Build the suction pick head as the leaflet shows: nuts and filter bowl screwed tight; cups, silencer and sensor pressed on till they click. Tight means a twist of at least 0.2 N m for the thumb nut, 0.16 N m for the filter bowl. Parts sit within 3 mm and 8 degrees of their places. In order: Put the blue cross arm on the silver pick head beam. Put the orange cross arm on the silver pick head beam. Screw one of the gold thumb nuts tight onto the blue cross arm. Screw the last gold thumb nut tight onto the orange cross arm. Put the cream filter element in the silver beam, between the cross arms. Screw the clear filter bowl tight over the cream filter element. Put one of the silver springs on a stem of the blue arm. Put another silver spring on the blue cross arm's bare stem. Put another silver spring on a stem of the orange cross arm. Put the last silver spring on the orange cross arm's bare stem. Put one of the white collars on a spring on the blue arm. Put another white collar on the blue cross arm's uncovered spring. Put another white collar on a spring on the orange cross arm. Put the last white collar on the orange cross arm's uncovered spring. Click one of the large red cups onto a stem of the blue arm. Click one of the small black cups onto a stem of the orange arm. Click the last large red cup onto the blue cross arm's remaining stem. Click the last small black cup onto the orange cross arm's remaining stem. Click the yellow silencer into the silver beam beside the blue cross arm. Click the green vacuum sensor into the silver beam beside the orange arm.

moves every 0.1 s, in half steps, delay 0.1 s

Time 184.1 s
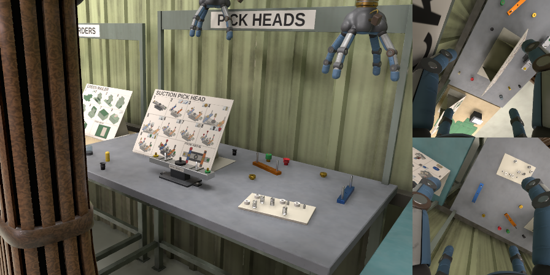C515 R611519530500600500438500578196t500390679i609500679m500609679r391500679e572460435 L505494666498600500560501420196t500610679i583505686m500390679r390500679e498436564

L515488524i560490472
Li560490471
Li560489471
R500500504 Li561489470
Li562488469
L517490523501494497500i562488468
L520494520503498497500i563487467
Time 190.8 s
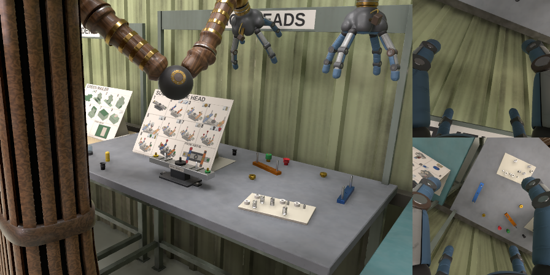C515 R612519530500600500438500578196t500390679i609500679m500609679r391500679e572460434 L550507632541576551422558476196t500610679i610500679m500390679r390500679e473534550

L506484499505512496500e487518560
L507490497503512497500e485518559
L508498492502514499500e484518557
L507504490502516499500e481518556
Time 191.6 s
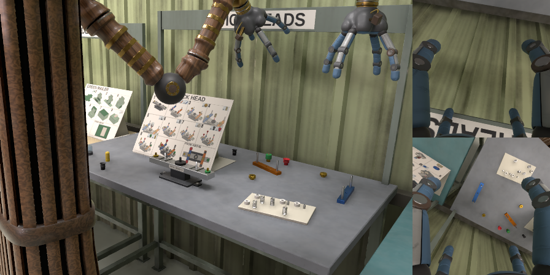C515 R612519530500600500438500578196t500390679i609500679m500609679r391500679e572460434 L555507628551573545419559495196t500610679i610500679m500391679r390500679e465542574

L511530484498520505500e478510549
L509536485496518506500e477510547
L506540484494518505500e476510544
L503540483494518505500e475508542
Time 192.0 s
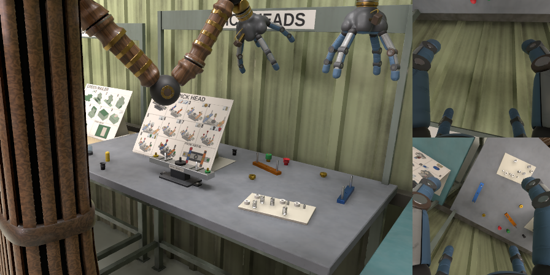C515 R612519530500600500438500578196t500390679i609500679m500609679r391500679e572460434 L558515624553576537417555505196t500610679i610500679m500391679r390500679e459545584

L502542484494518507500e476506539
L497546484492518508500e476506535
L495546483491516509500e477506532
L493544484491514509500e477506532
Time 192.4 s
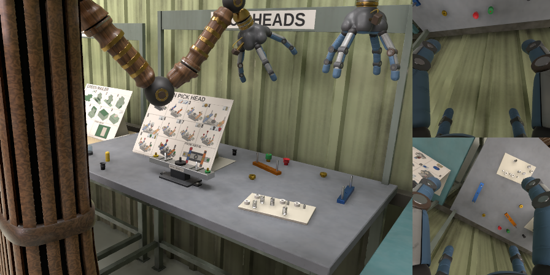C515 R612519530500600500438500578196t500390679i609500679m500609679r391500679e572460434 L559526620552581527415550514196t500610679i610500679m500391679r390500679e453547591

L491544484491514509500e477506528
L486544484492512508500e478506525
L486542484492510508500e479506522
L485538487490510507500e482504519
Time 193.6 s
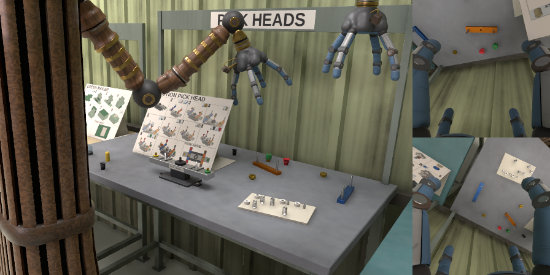C515 R612519530500600500438500578196t500390679i609500679m500609679r391500679e572460434 L553548610542590505411540523196t500610679i610500679m500391679r390500679e442551601

L496500500
hold
hold
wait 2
L498494501
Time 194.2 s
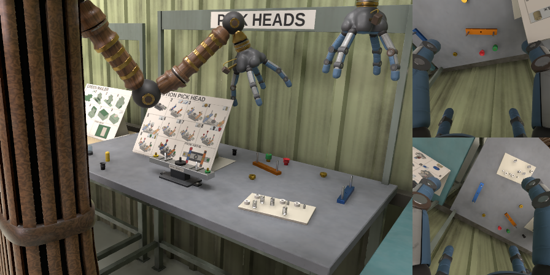C515 R612519530500600500438500578196t500390679i609500679m500609679r391500679e572460434 L552549610542591505411540523196t500610679i610500679m500391679r390500679e442551601

L500490504501502497500
L501484506500502496500e503492516
L502478510500502496500e503488523
L504474514502504495500e507484525
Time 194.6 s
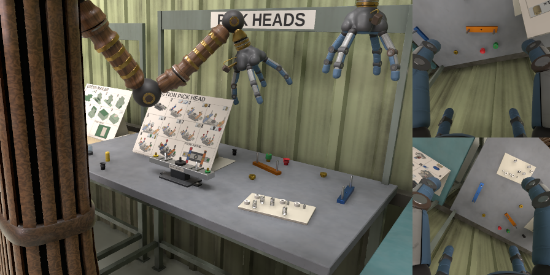C515 R612519530500600500438500578196t500390679i609500679m500609679r391500679e572460434 L553546611544590505413542525196t500610679i610500679m500391679r390500679e442550604

L507468515502504495500e506480528
L505464515501504493500e504476533
L504460520503504492500e503474540
L505458522505504491500e502472545
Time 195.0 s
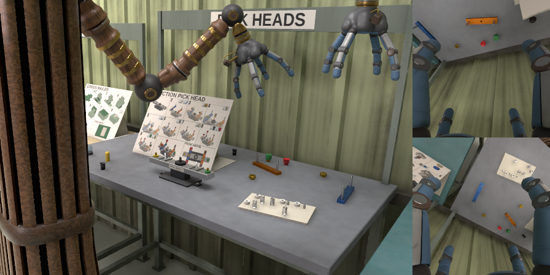C515 R612519530500600500438500578196t500390679i609500679m500609679r391500679e572460434 L556538615549587506415545528196t500610679i610500679m500391679r390500679e442545611

L504456524505506491500e501468548
L501454526504508494500e497466552
L497452528504506494500e494462555
L494454531506506493500e488460558
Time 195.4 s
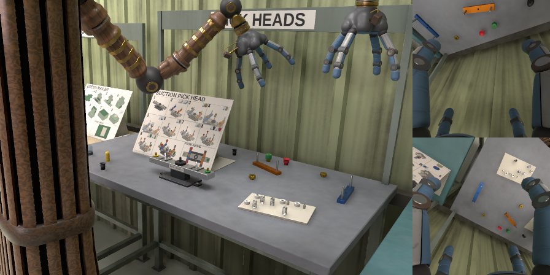C515 R612519530500600500438500578196t500390679i609500679m500609679r391500679e572460434 L557529620553585507419548533196t500610679i610500679m500391679r390500679e442540619

L490458533506508495500e481456561
L486460532505508496500e478452564
L481464535505506498500e474450564
L475470537506506499500e468448565
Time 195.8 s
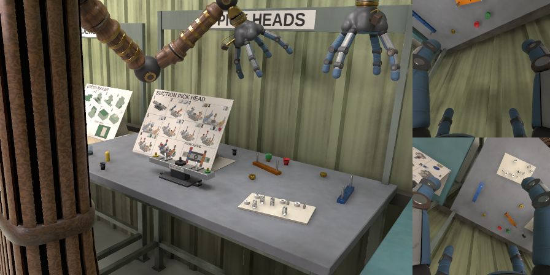C515 R612519530500600500438500578196t500390679i609500679m500609679r391500679e572460434 L555520628556582509422549540196t500610679i610500679m500391679r390500679e436528636

L470474540505506502500e461444565
L466482541504506505500e456442563
L460488544504506505500e451440561
L452494545503504507500e445440557
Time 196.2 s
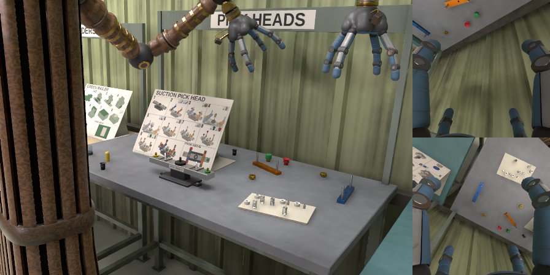C515 R612519530500600500438500578196t500390679i609500679m500609679r391500679e572460434 L548516637554583511423544546196t500610679i610500679m500391679r390500679e425516651

L445502549502502510500e441438555
L441508548503502512500e435436551
L434514549501500513500e433436545
L427518552499498513500e430434540
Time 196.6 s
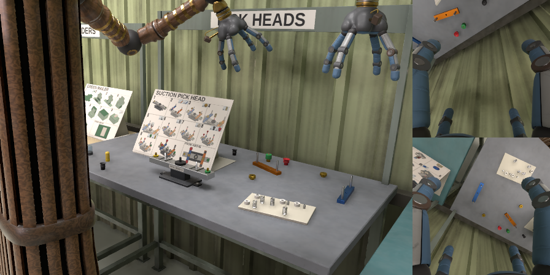C515 R612519530500600500438500578196t500390679i609500679m500609679r391500679e572460434 L535518648548587513420537547196t500610679i610500679m500391679r390500679e410502662

L421522553498496516500e428434534
L415526551497494517500e427434528
L411530551495494518500e425438523
L406530549495492518500e427438517
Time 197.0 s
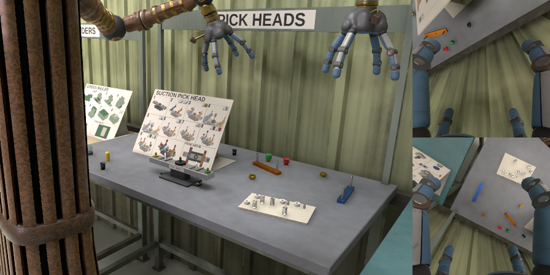C515 R612519531500600500438500578196t500390679i609500679m500609679r391500679e572460434 L519524659538592513415529544196t500610679i610500679m500391679r390500679e397491668

L404530545493490518500e433438512
L401530544493488518500e435442507
L400530540492488517500e435442502
L400528536492488517500e438444499
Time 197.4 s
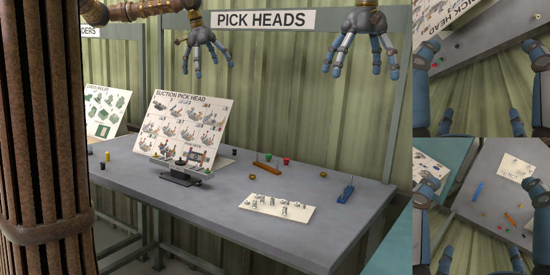C515 R612519531500600500438500578196t500390679i609500679m500609679r391500679e572460434 L495532670523597511408518534196t500610679i610500679m500391679r390500679e374475670

L402526531491486515500e446446496
L405524527491486515500e447450493
L409520523493486514500e455456492
L414518519492486512500e459462492
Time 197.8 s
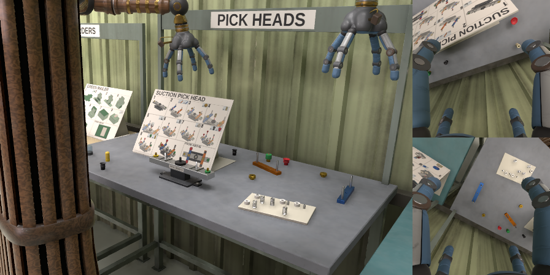C515 R612519531500600500438500578196t500390679i609500679m500609679r391500679e572460434 L473538676512599507403510523196t500610679i610500679m500391679r390500679e360463668

Re503500507 L421518515492486512500e465466489
L427514513493488510500e469466490
L434512510495490509500e476472491
L443508506494490507500e483476492
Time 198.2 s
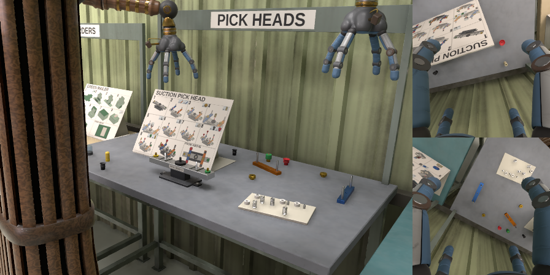C515 R611519531500600500438500578196t500390679i609500679m500609679r391500679e572459434 L457542679504600503401504513196t500610679i610500679m500391679r390500679e351456665

L453506503496492506500e489482494
L462504504496494506500e494488496
L472502501497494503500e499490498
L484502498e497494499
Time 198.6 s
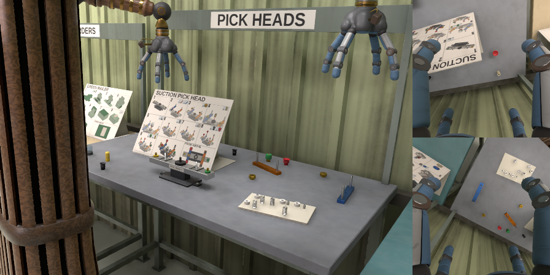C515 R611519531500600500438500578196t500390679i609500679m500609679r391500679e572460434 L448544680500600500400500508196t500610679i610500679m500391679r390500679e346452663

L493498499
hold
hold
hold
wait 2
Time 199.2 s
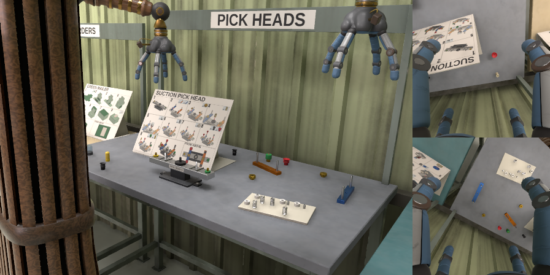C515 R612519531500600500438500578196t500390679i609500679m500609679r391500679e572459434 L448543681500600500400500507196t500610679i610500679m500391679r390500679e346452663

L500498496
hold
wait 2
B497502507
B492505522
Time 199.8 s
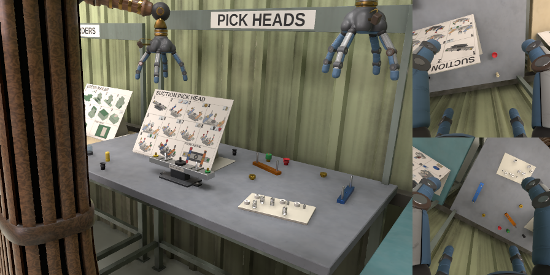C515 R612519531500600500437500578196t500390679i609500679m500609679r391500679e572459435 L447543680500600500400500507196t500610679i610500679m500391679r390500679e344452663

B486508540
B481510551
B479511555
B481511550
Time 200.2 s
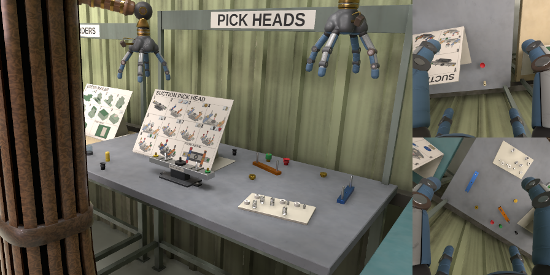C515 R598519555499600500428500569196t500390679i609500679m500609679r391500679e571459457 L416543682500600500400500494196t500610679i610500679m500391679r390500679e313452649

L503498497500500500500 B486508537
B493504519
hold
hold
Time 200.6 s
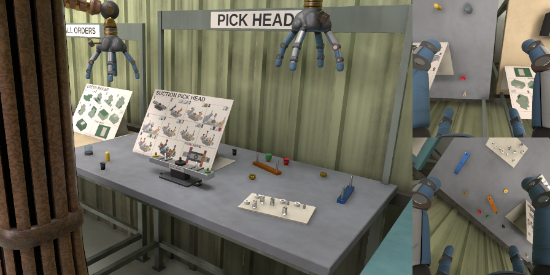C515 R585518571500600499422501562196t500390679i609500679m500609679r391500679e569460469 L392543681501600500401501485196t500610679i610500679m500391679r390500679e299452642

hold
hold
hold
hold
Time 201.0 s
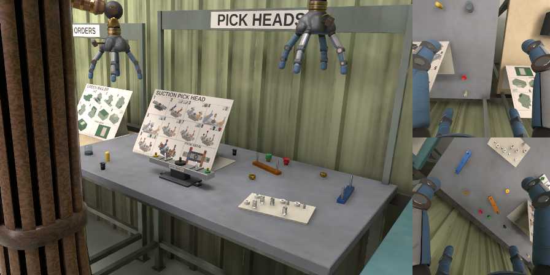C515 R587519571500600500422500562196t500390679i609500679m500609679r391500679e569459468 L395543681500600500401500485196t500610679i610500679m500391679r390500679e299452642

hold
hold
hold
hold
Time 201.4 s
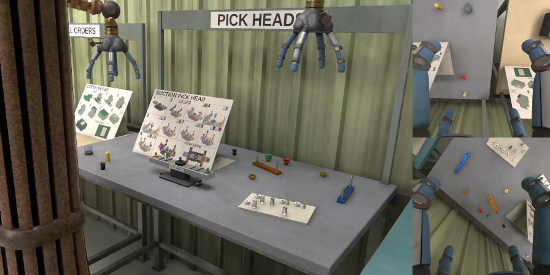C515 R586519571500600500422500562196t500390679i609500679m500609679r391500679e569459469 L394543681500600500401500485196t500610679i610500679m500391679r390500679e299452642

Ri504500499r496500499
Ri514500494r486500494
Ri521500489r479500489
Ri524500486r476500486
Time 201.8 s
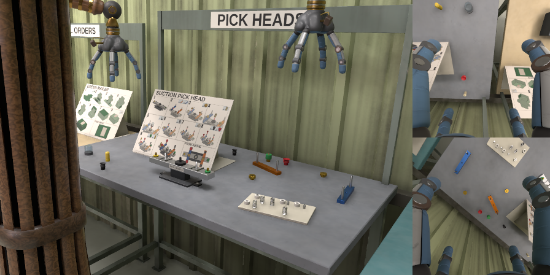C515 R587519571500600500422500562196t500390679i614500678m500609679r386500678e569459468 L394543681500600500401500485196t500610679i610500679m500391679r390500679e299452642

Ri519500488r481500488
Ri513500491r487500491
Ri509500494r491500494
Ri507500495r493500495
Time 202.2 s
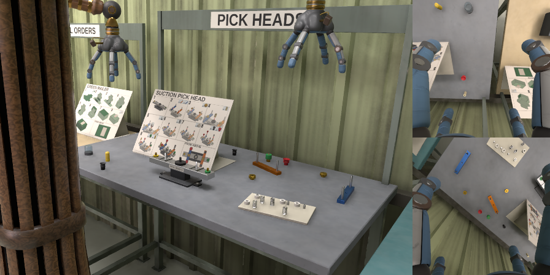C515 R587519571500600500422500562196t500390679i639500663m500609679r361500663e569459468 L394543681500600500401500485196t500610679i610500679m500391679r390500679e299452642

Rt500501500i505500496m500499500r495500496
R507498486t500507500m500494500
R517498470500498500500t500512500m500488500
R531498451500496500500t500511500m500489500
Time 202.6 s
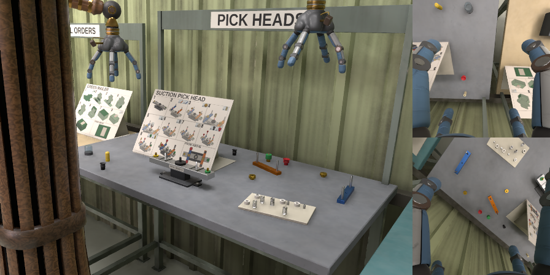C515 R588519570500600500422500562192t500395679i644500660m500606679r356500660e569460466 L394543681500600500401500485196t500610679i610500679m500391679r390500679e299452642

R540500438502496499500t500509500m500489500e496504456
R550500425502496499500t500506500m500489500e494500452
R555500417500494500500t500505500m500489500e492502449
R557512416500494500500t500505500m500489500e491508451
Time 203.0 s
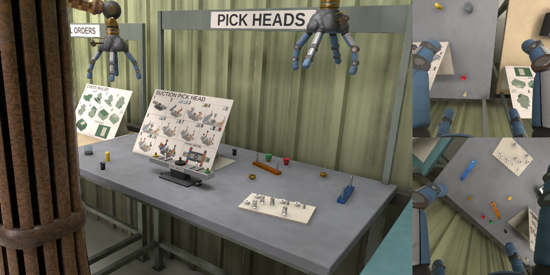C515 R598519555500600500419500559165t500407679i643500660m500591679r357500660e567460453 L394543681500600500401500485196t500610679i610500679m500391679r390500679e299452642

R555528421500494500500t500507500m500489500e491514456
R545554434t500508500m500489500e491530465
R534574450499498498500t500508500m500489500e493544479
R525590463499498498500t500508500m500489500e493546485
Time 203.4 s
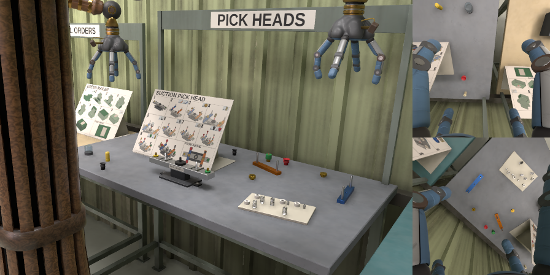C515 R609528540499600501417499556144t500415679i643500660m500578679r357500660e565467444 L394543681500600500401500485196t500610679i610500679m500391679r390500679e299452642

R516598473499498498500t500508500m500489500e495548494
R511600480t500508500m500488500e493556499
R508598483t500508500m500488500e493554503
R505602487t500508500m500488500e494550507
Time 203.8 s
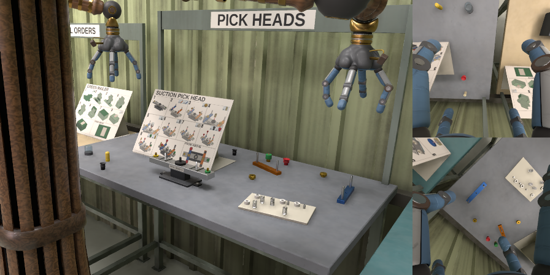C515 R613550534499600500416499555121t500425679i643500660m500565679r357500660e563478442 L394543681500600500401500485196t500610679i610500679m500391679r390500679e299451642

R504604489t500510500m500488500
R503602492501498497500t500511500m500487500
R499602494t500512500m500487500
R498600496t500512500m500487500e490550517
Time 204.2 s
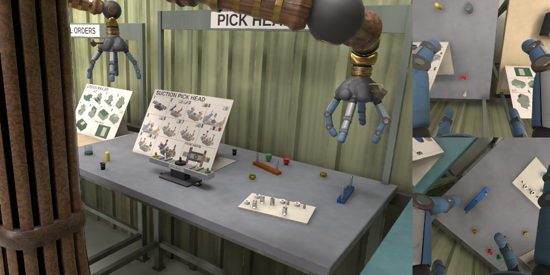C515 R615574532499600500416499554094t500437679i643500660m500551679r357500660e561491443 L394543681500600500401500485196t500610679i610500679m500391679r390500679e299452642

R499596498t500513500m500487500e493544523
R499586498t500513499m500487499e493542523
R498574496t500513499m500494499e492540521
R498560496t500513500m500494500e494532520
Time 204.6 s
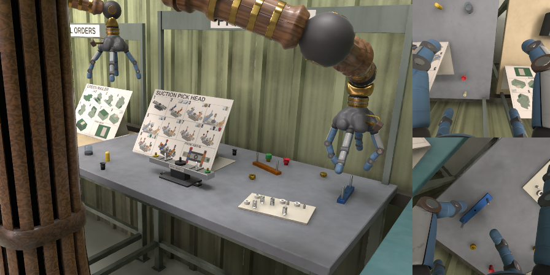C515 R615595532499600500416499554064t500453679i643500660m500536679r357500660e558500447 L394543681500600500401500485196t500610679i610500679m500391679r390500679e299452642

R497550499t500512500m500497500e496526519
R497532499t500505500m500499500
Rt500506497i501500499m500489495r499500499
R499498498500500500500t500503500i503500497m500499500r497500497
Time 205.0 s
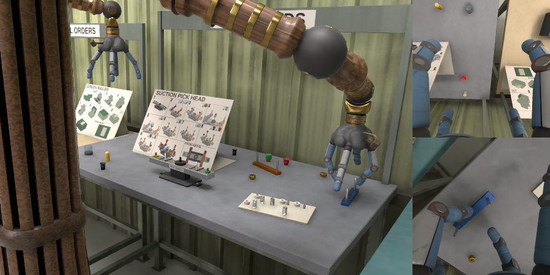C515 R615604531500600500416500554048t500465679i643500660m500532679r357500660e557504449 L394543681500600500401500485196t500610679i610500679m500391679r390500679e299452642

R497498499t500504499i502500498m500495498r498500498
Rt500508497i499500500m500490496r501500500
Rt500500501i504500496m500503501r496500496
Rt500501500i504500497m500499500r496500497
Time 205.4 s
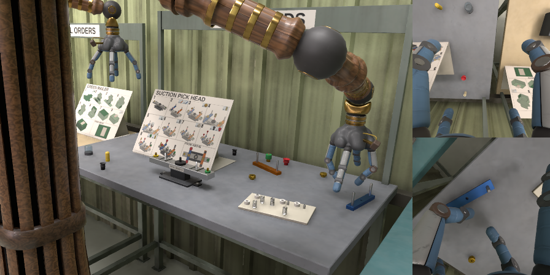C515 R615604531500600500416500554033t500471676i640500663m500523675r360500663e558504449 L394543681500600500401500485196t500610679i610500679m500391679r390500679e299452642

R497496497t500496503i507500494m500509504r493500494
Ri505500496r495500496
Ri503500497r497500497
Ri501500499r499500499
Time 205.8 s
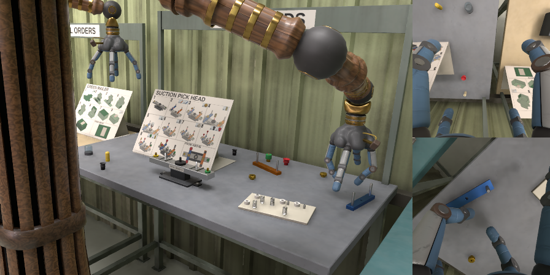C515 R615604531500600500416500554043t500468679i645500658m500530679r355500658e557503449 L394543681500600500401500485196t500610679i610500679m500391679r390500679e299452642

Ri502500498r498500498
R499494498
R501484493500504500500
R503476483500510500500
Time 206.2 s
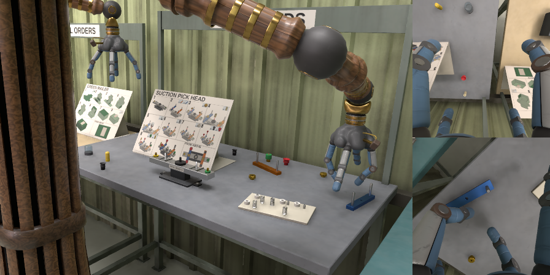C515 R615603531500600500416500554044t500468679i644500659m500531679r356500659e558503448 L394543681500600500401500485196t500610679i610500679m500391679r390500679e299452642

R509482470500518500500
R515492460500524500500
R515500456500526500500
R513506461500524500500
